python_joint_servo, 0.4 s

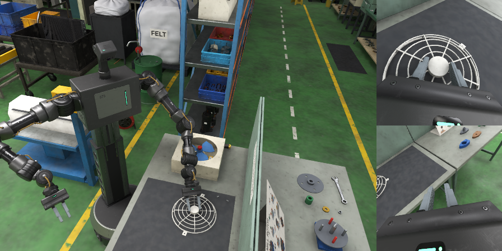R joints 79 83 -111 118 -4 -30 -88, 536 -469 238, 82 7 -57, 9 -100 0, 26. L joints 50 21 -79 56 -4 -15 -112, 738 154 36, 75 -33 -57, -41 -91 0, 50. Torso joints 911. Base. Camera 1466 -517 1363, -62 51 -60, 61 79 4
right.servo_j([1.381, 1.454, -1.935, 2.065, -0.064, -0.530, -1.543])
right.gripper.move(0.026)
left.servo_j([0.865, 0.375, -1.383, 0.977, -0.077, -0.262, -1.957])
left.gripper.move(0.050)
torso.move(0.911)
base.move(0.000, 0.000, 0.000)

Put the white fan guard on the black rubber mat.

left.gripper.move(0.063)
